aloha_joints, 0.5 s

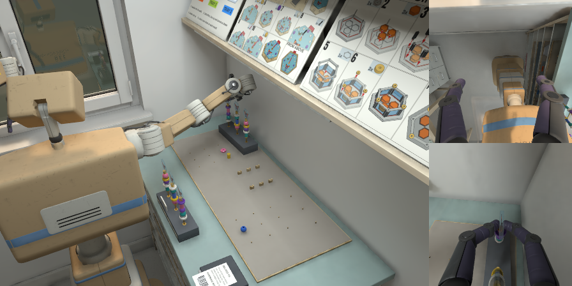R joints 73 50 58 45 21 -102 -3, 405 -771 202, 76 4 -65, 5 -100 0, 1, tips 0 -8 146, 0 10 146. L joints 157 -8 -144 77 -35 76 -88, 397 98 321, 0 0 -100, 0 -100 0, 126, tips 0 75 146, 0 -74 147. Torso joints 473. Base. Camera -1012 -86 1001, 77 -32 -56, -42 -91 -5
[2.743, -0.141, -2.508, 1.349, -0.617, 1.321, -1.541, 1.00, 0.000, 0.075, 0.146, 0.000, -0.074, 0.147, 1.280, 0.877, 1.012, 0.791, 0.370, -1.776, -0.056, 0.00, 0.000, -0.008, 0.146, 0.000, 0.010, 0.146, 0.473, 0.000, 0.000, 0.000]

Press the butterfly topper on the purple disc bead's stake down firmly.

[2.743, -0.141, -2.508, 1.349, -0.617, 1.321, -1.540, 1.00, 0.000, 0.075, 0.146, 0.000, -0.074, 0.147, 1.237, 0.823, 1.082, 0.934, 0.378, -1.806, -0.128, 0.00, 0.000, 0.005, 0.140, 0.000, -0.009, 0.137, 0.473, 0.000, 0.000, 0.000]
